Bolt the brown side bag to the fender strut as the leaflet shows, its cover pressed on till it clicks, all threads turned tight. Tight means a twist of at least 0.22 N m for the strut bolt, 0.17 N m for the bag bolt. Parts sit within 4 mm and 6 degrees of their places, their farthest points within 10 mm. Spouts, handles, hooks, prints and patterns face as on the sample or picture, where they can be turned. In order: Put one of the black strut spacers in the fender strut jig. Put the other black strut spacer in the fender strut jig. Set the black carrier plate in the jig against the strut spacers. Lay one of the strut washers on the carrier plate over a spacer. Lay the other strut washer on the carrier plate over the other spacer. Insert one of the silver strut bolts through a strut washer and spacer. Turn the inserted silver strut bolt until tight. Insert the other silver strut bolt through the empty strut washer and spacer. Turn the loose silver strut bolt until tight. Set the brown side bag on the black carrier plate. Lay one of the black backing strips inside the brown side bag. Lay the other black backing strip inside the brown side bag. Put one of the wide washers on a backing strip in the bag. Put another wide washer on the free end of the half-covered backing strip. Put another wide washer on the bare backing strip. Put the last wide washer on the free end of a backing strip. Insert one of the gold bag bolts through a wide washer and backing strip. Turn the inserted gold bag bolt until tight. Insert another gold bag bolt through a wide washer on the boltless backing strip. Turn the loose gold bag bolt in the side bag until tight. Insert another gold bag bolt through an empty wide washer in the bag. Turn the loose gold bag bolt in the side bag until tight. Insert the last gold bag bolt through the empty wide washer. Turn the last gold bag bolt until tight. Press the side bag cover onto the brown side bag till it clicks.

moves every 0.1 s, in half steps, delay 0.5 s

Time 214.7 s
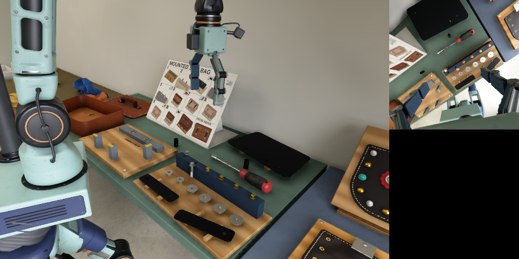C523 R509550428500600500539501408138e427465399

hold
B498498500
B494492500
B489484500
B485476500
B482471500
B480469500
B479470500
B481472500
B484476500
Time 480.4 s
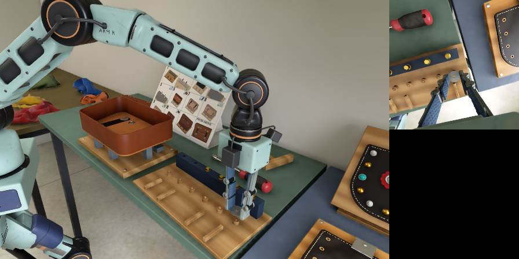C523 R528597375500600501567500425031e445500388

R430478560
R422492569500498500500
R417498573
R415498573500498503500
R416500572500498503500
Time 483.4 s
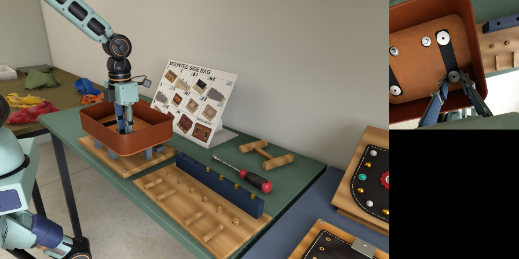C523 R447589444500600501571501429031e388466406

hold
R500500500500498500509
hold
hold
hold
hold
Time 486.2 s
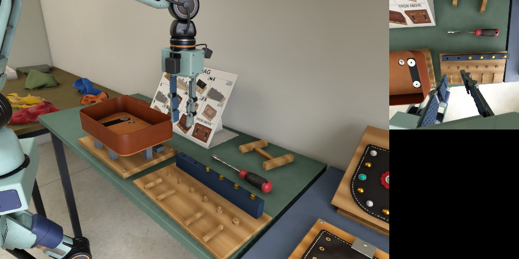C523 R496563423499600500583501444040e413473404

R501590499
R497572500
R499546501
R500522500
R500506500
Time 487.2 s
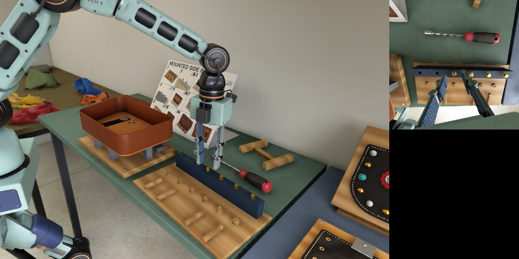C523 R512592415500600500586501448040e433487403

R500516500
R500508500
hold
hold
R500500500500500500480
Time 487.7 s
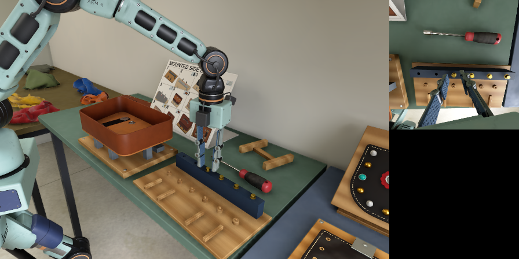C523 R512595415500600501586500449028e433487403

hold
hold
hold
hold
hold
hold
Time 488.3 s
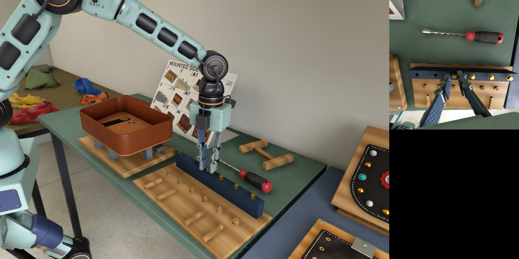C523 R512596415500600501586500449017e434488403

hold
R500480500
R500458500500498500500
R500436500500490500500
R500424500500480500500
R496412504499472501500
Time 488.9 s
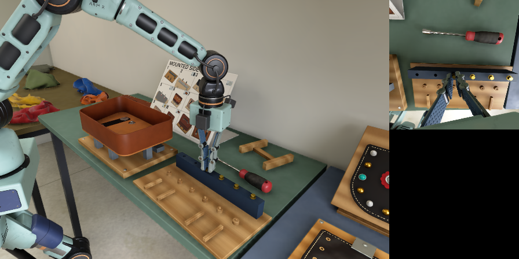C523 R512596415500600501586500449009e434488403

R492412509499468501500
R479424521501466501500
R465442536501468501500
R450462551500468500500
R440480564499466501500
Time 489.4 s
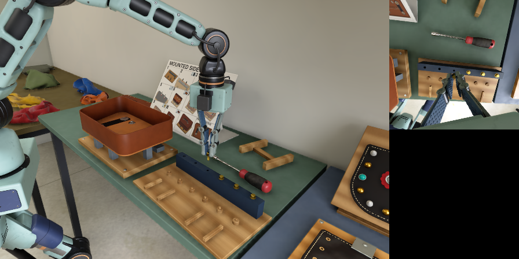C523 R512583416501600501590500456009e430484402

R436492569499464501500
R433498569500464503500
R431500570501464501500
R433500569501464501500
R433500569501462501500
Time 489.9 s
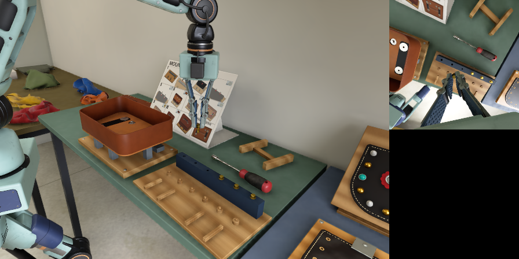C523 R505565423500600501599500485009e420477403

R433500569501464501500
R433500569500464500500
R434500567499464501500
R433500569500464503500
R434500570501464501500
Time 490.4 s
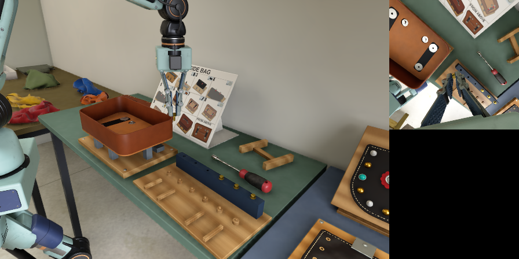C523 R484564444500600501597500523009e409472406

R433500569501464501500
R433500569501464501500
R434500570500464500500
R433500569500464500500
R433500569501464501500
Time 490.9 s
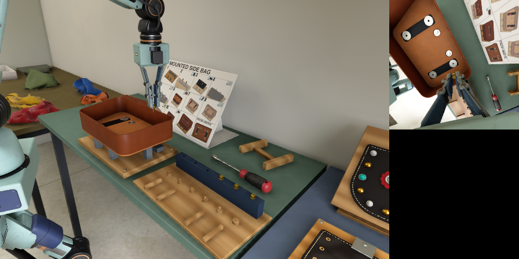C523 R466564462499600500584501555009e401469409

R434502567500464503500
R436510566500466503500
R443520561501466501500
R457536544503470500500
R473550527503474500500e524512515
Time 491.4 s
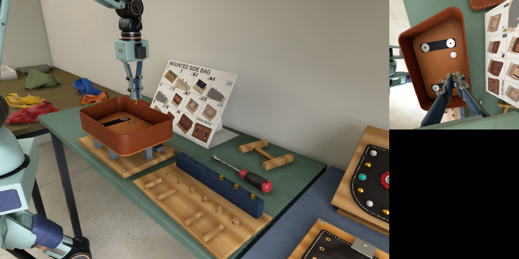C523 R447564481499600500560501580009e398469413

R489562511501474501500
R500568503500476500500
R500558500500484500500
R500540500
R500518500
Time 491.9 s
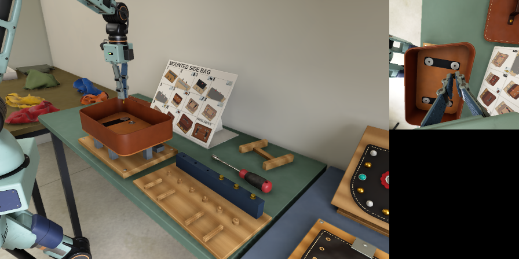C523 R432570496499600499532501595009e400471419

hold
hold
hold
hold
R500504500
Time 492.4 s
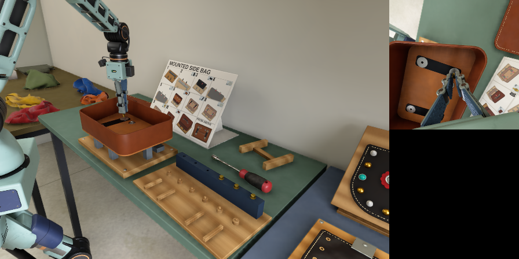C523 R432584497498600499518501598009e408475423

R501508501501500499500
R501510501
R500510500
R499510499
R499510499
R500508500
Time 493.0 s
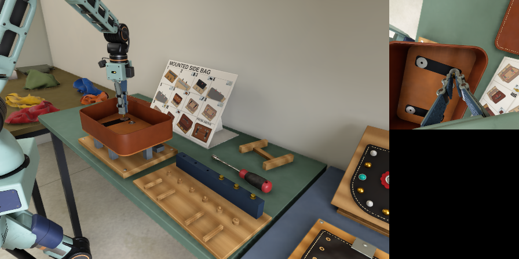C523 R432585497499600499519501598009e408475423

R500506500
R500504500
R500504500
R500504500
R500506500
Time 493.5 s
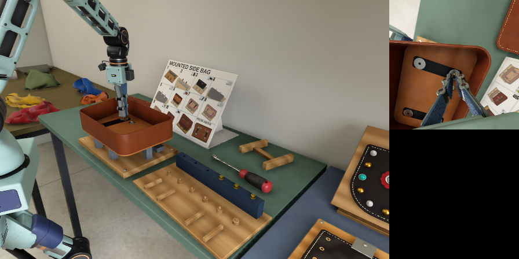C523 R431588497499600500519500598009e408475424

R500500500
hold
hold
hold
hold
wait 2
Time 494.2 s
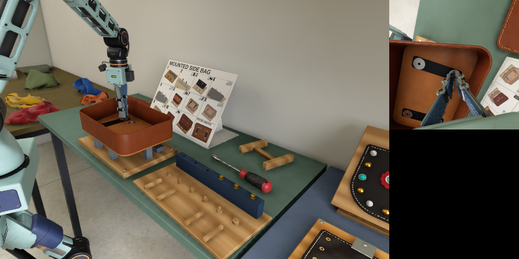C523 R432588497499600500519500598009e409475424

R500502500
R500504500
hold
R500500500
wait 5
R500500500499544499506
R500500500499588499500
R501500501499604499500
R501500501500606500500
R503500500500604500500
R503500500499604499500
R503500500499604499500
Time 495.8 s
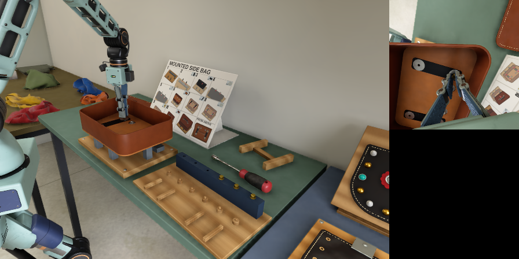C523 R432588497499600500531501595010e408475425

R503500500500604497500
R503500500500604497500
R503500500499604499500
R503500500500604500500
R501500499501604499500
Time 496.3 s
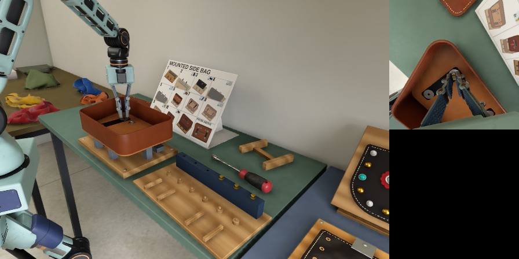C523 R432588497499600499596502527010e403474428

R503500500500606497500
R501500501499606499500
R501500501499606499500
R503500500500604500500
R503500500501604499500
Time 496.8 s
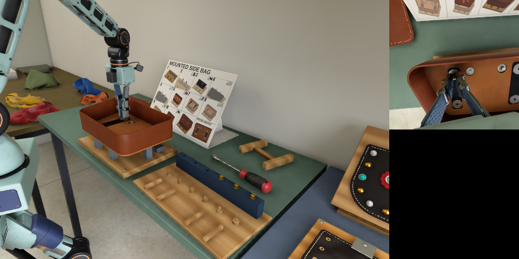C523 R432589497498600499576501435010e399474430

R501500501500604497500
R501500501499604499500
R501500501499604499500
R501500501500604497500
R503500500501600499500
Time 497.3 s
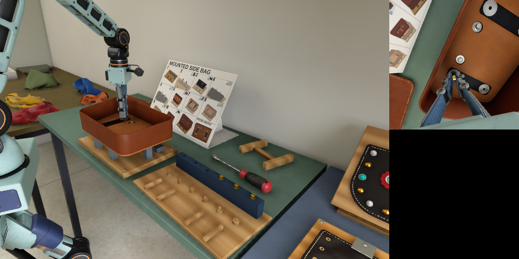C523 R432589497498600500486500401010e395473432

R503500500500562500500
R501500501500522500500
hold
hold
R503500500500498500510
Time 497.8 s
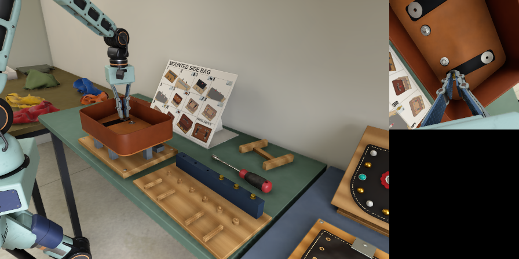C523 R432589497499600500410499457010e391473434

hold
hold
hold
R497500500500492500500
R499500501500454500500
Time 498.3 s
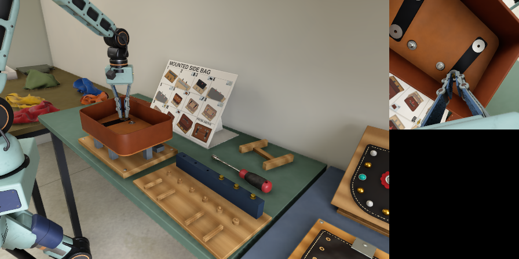C523 R432589497499600500401499484010e390473435

R500500500500416500500
R500500500500398500500
R499500499501392501500
R500500500501392501500
R500500500501394501500
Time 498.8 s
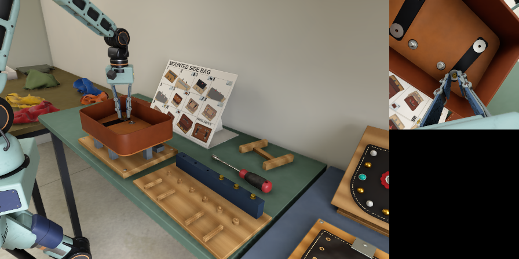C523 R432589497499600500402499482020e390473435

R499500501500394500500
R499502501501396499500
R500502500501394501500
R501500499501394501500
R500500500500394500500
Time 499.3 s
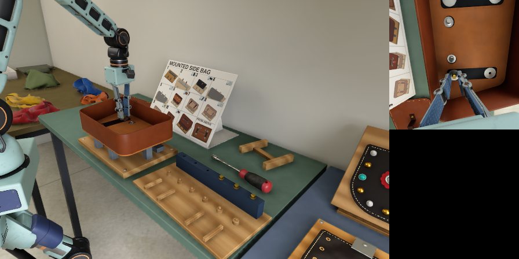C523 R432589497499600500454500411020e394473433

R497500500500392500500
R500500500500392500500
R501500499501394501500
R500500500501394501500
R500500500500394500500
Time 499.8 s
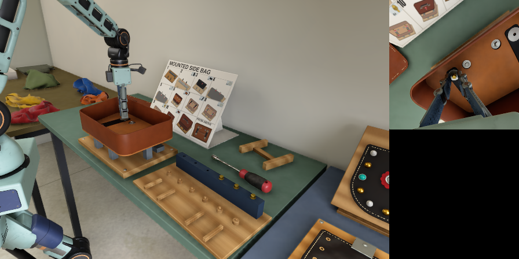C523 R432589497498600500541501409020e398473430

R500500500500396500500
R499500501500394500500
R501500501501394501500
R501500501501394501500
R500500500501394501500
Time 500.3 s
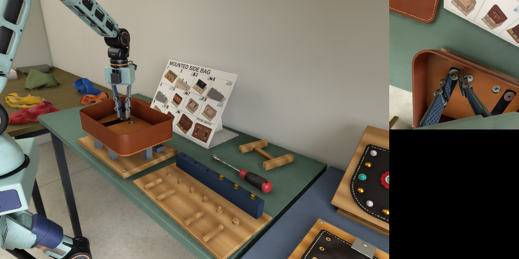C523 R432589497498600500599502487020e402474428

R499500499501392499500
R501502499501394499500
R500502500500394500500
R500500500500394500500
R500500500501400501500
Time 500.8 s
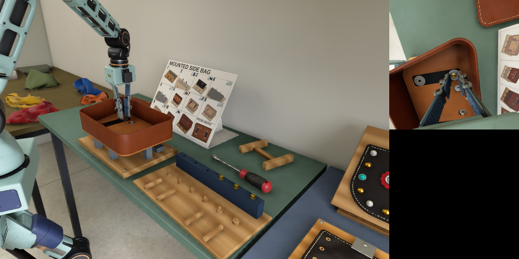C523 R432589497498600499556501583020e407475426

R500500500501438501500
hold
hold
hold
R500500500500500500488
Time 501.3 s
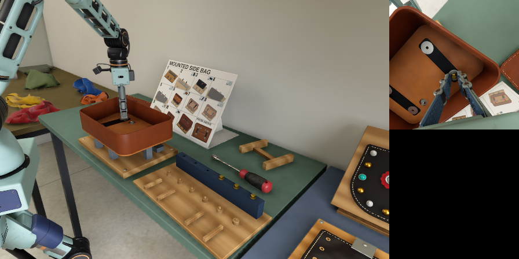C523 R432589497500600500460500592020e413477423

hold
hold
hold
hold
hold
R500500500500508500500
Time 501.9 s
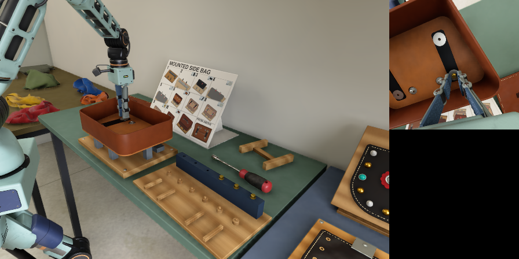C523 R432589497499600500436499577020e415477421

R500500500500544500497
R500500500500584500500
R500500500500604500500
R500500500499608501500
R499500501499606501500
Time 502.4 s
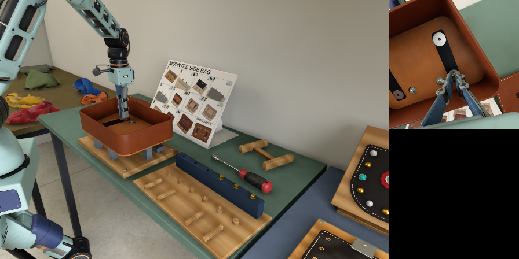C523 R432589497499600500437499578010e415477421

R499500501499608499500
R499500501499608499500
R499500501500608500500
R499500501500604500500
R499500501500606500500
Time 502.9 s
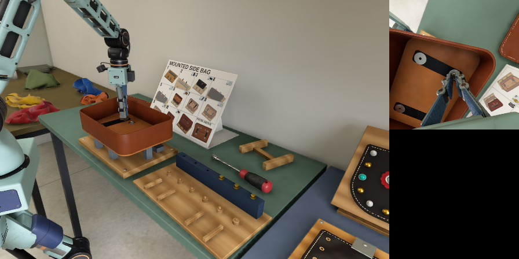C523 R432589497499600500504500600010e410476424

R500500503500606500500
R500500503500608500500
R500500503500606500500
R500500503500606500500
R500500503500608500500
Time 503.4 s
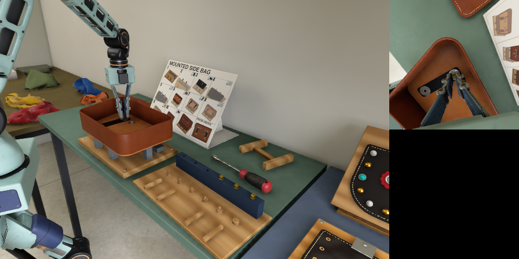C523 R432589497499600500591501541010e404474427

R501500501500606500500
R501500501500606500500
R501500501500608500500
R501500501500606500500
R501500501499606499500
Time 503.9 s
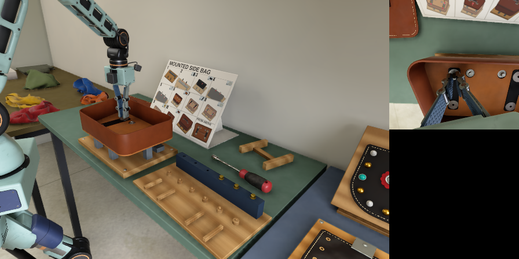C523 R431589497499600501583501444010e399473429

R503500500499608499500
R503500500500606500500
R503500500500608500500
R503500500499606499500
R501500499499606499500
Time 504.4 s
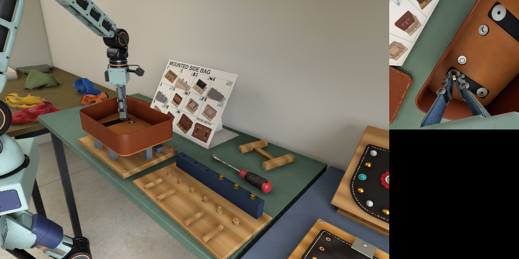C523 R431589497499600501497501400010e395473431

R501500499500598500500
R501500499500564500500
hold
hold
hold
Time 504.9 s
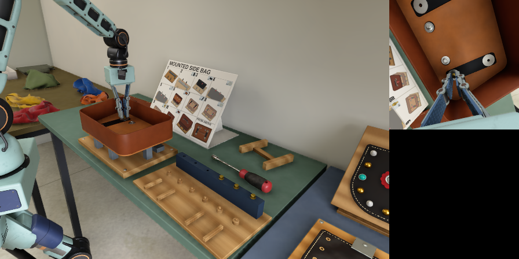C523 R431589497499600500414499449010e391473434

R501500499499500499510
hold
hold
hold
R499500501500476500500
R500500500500432500500
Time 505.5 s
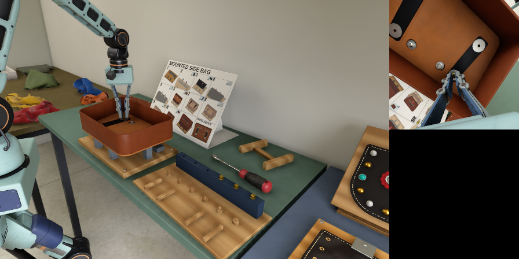C523 R431589497499600500401499484010e390473435

R501500499501402501500
R499500499501396501500
R500500500501394499500
R499500501501394499500
R500500500500392500500
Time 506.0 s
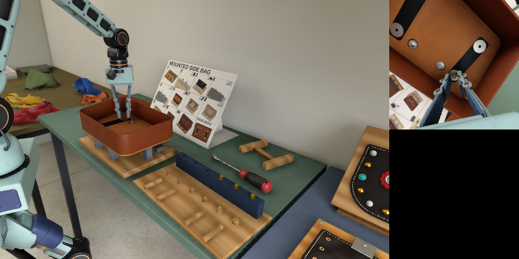C523 R432589497499600500403499478020e390474435

R500500500500394500500
R500500500501394501500
R500500500501392501500
R500500500500392500500
R499500501500394500500
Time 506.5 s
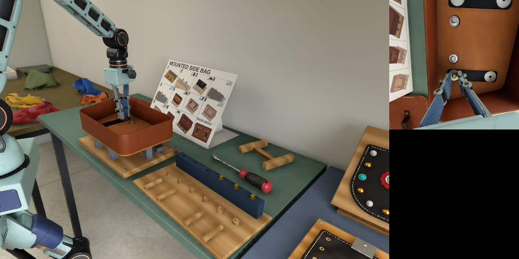C523 R432589497500600501463501407020e393473432

R499500501500394500500
R501500499500394500500
R500500500500394500500
R500500500500392500500
R500500500500394500500
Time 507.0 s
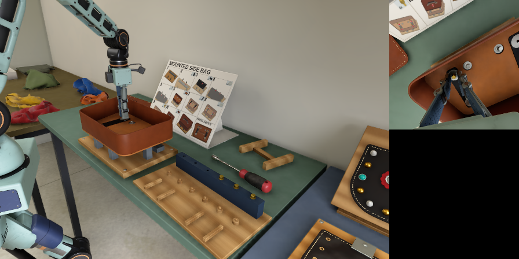C523 R432589497499600501559502419020e397473430

R500500500500394500500
R500500500500394500500
R500500500501394501500
R500500500501394501500
R500500500500394500500
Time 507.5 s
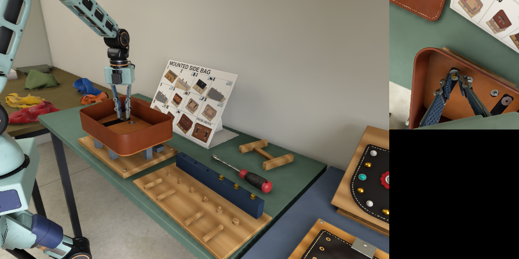C523 R432589497498600500600502507020e402474428

R500500500500392500500
R500500500500394500500
R500500500501394501500
R500500500501394501500
R500500500500418500500
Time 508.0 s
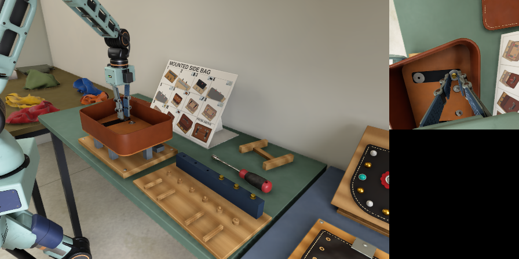C523 R432589497498600500548501588020e407475425

R500500500500460500500
hold
hold
hold
R500500500500502500488
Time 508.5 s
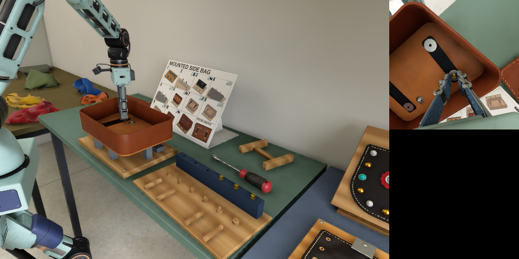C523 R432589497499600499460500592020e414477422

hold
hold
hold
hold
R500500500500500500497
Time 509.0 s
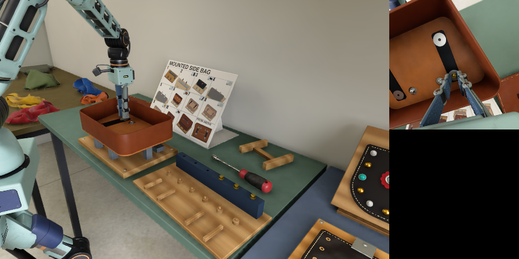C523 R432589497499600499437500577020e415478422

R500500500500524500500
R500500500500568500500
R500500500500598497500
R500500500500608497500
R500500500499610499500
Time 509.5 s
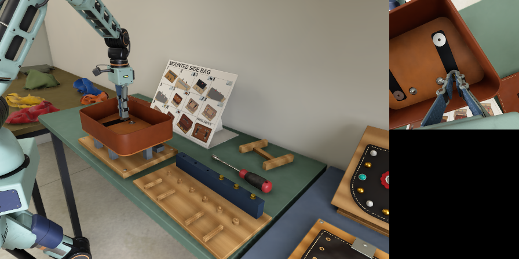C523 R432589497499600499437500578010e415478422

R500500500499610499500
R500500500499610499500
R500502500499608499500
R500502500499608499500
R500502500499610499500
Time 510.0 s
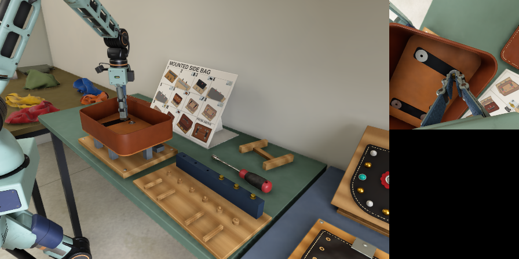C523 R432589497499600500506500600010e410476424

R500502500499610499500
R500502500499608499500
R500502500499608499500
R500502500500610497500
R500502500500608497500
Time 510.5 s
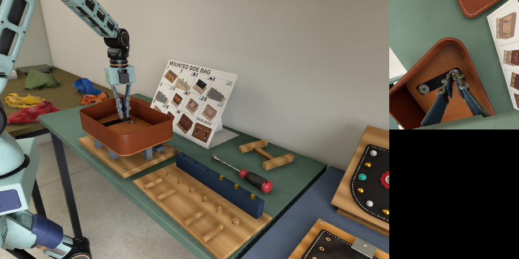C523 R432589497499600499589501546010e404475427

R500502500499608499500
R500502500499610499500
R501502499499608499500
R501502499500608500500
R501502499500610500500
